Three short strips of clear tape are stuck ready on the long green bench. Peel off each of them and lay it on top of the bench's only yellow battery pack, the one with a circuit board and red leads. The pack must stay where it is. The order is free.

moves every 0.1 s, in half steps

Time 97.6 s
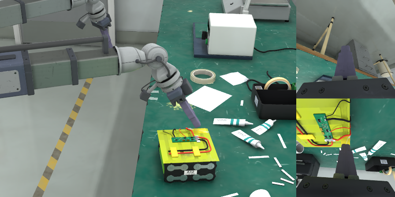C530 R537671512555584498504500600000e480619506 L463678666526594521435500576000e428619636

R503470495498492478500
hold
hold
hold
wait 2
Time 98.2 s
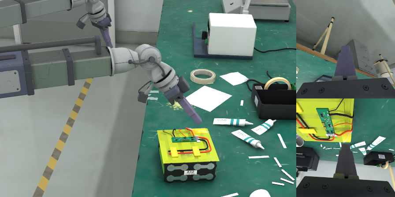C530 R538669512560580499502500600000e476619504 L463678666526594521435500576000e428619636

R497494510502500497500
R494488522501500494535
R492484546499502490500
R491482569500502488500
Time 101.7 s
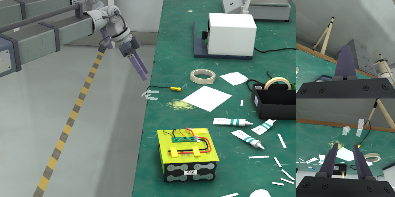C530 R500674592550587496508500600038e453619575 L463678666526594521435501576000e428619636

R498528499e500530500 L500528500e500530500
R498544499e503540499 L500544500e503540502
R500554500e507544499 L500554500e506544506
R500554500e507544499 L498554499e505544503
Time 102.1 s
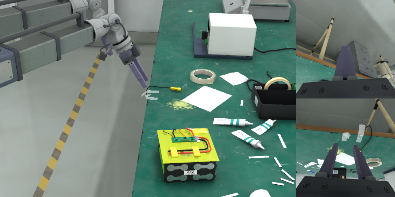C530 R500682592549587496508500600038e454627575 L463687666525595521435501576000e429627636

R499552497e503544499 L499554497e503544502
R499548497e501544498 L499550497e500544500
R498546499e500544500 L498548499e500544500
R500538500e495544502 L498540499e495544497
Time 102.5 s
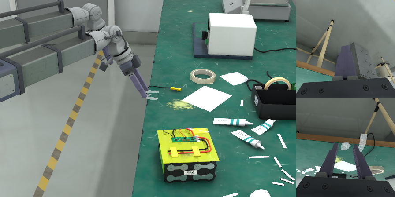C530 R500692592549587496508500600038e454637575 L463697666525595521435501576000e429637636

R500524500e496530500 L500526500e495530497
hold
hold
hold
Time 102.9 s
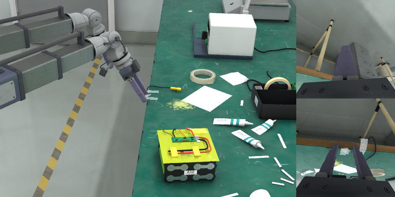C530 R500696592550587496508500600038e453641575 L463700666526594521435501576000e428641636

hold
R498498499500500500462
hold
hold
hold
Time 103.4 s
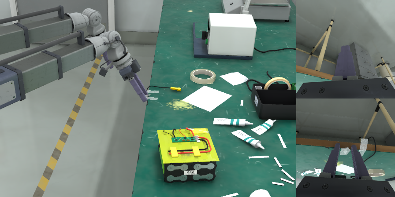C530 R500696592550587496508500600025e453641575 L463700666526594521435501576000e428641636

hold
hold
hold
hold
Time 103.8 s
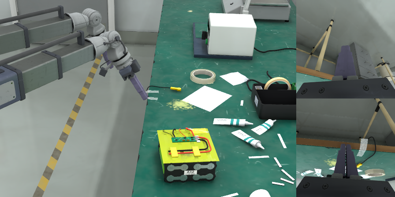C530 R500696592550587496508500600001e453641575 L463700666526594521435501576000e428641636

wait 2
R501494498 L498492499
R501482498e501484498 L498480499e500484500
R498464499e500468500 L498464499e500468500
R498450499e496458500 L501450498e498458499
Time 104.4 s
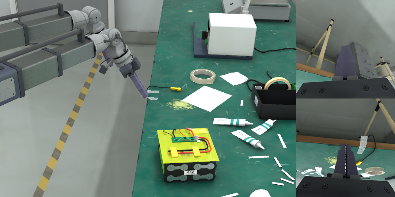C530 R500692592550587496508500600001e453638575 L463697666526594521435501576000e428638636

R498440499e493454501 L501440498e496454495
R498442499e494456499 L498442499e494456494
R498444499e496456500 L498442499e497456498
R500444500e498456499 L498444499e498456499
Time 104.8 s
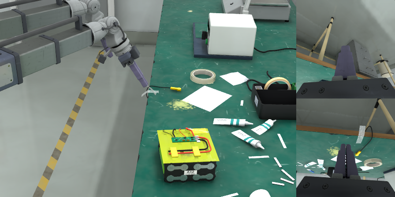C530 R500681592551586496508500600001e452627575 L463686666527594522435501576000e428627635

R501448498e500456500 L498446499e500456500
R499458497e507456499 L498454499e504456505
R498474499e505472498 L500472500e506472506
R500490500
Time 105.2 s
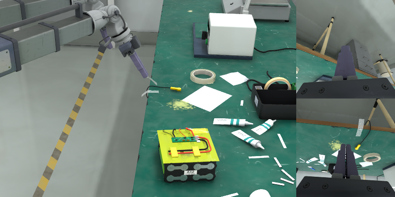C530 R500673592550587496508500600001e453619575 L463678666526594521435501576000e428619636

hold
hold
L499496497
hold
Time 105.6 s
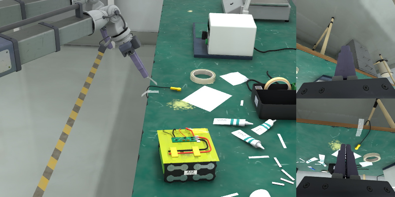C530 R500673592550587496508500600001e453619575 L463678666526594521435501576000e428619636

R505496491
R516494479501500498500
R531490458501498494500
R546486434500496491500
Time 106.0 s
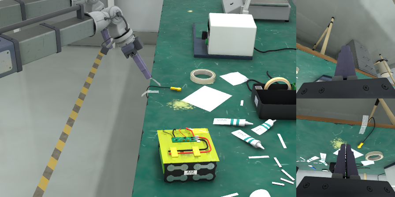C530 R504673587552585496507500600001e455619571 L463678666526594521435501576000e428619635

R554484420499496490500
R558484413500496488500
R555482411500496488500
R552482408500496488500
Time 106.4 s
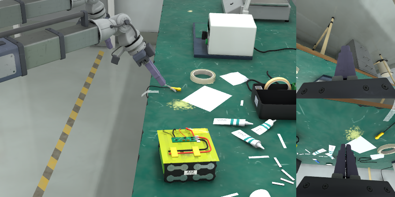C530 R516670569558581498504500600001e461619554 L463678666526594521435501576000e428619635

R547482405500496488500
R541482406500496488500
R532486408500496491500
R521492406500496496500
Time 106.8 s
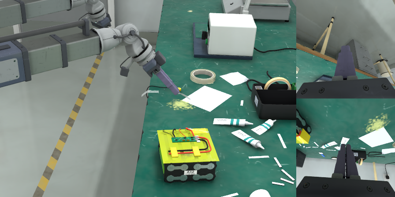C530 R525667549564577500501499600001e464619535 L463678666526594521435501576000e428619635

R513496404498496499500
R506496404498496499500
R500498406500494500500
R496498406
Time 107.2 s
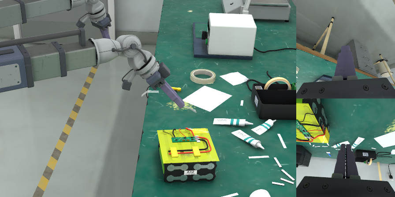C530 R527667529565576502497500600001e464619516 L463678666526594521435501576000e428619636

R491498403500496500500
R486498407499494502500
R482500410499494502500
R478500409499496502500
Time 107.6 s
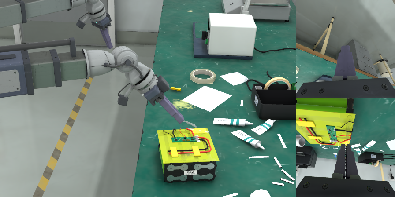C530 R525667508564577505493500600001e461619498 L463678665526594521435501576000e428619636

R473506422499498506500
R468516443498498512500
R468520463497498517500
R472522480499500518500
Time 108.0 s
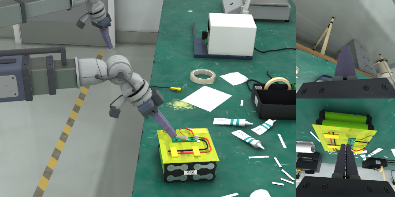C530 R518670495557582505491500600001e458619487 L463678665526594521435501576000e428619636

R477522492498500520500
R480520498499500518500
R485514498498500515500
R488510498499500511500
